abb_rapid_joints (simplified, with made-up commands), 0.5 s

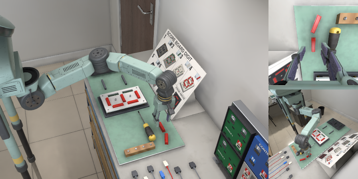R joints -13 101 87 72 80 97 30, 784 -249 71, 0 0 -100, -100 1 0, 50. Torso joints 618. Base. Camera 333 -1082 1115, 26 69 -67, 94 -34 0
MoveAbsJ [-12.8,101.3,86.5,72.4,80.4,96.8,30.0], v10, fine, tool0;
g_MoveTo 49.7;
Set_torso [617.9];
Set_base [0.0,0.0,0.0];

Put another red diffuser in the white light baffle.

MoveAbsJ [-12.2,102.4,85.8,71.3,79.7,97.9,31.3], v30, fine, tool0;
g_MoveTo 23.0;
Set_base [0.0,-0.1,0.0];
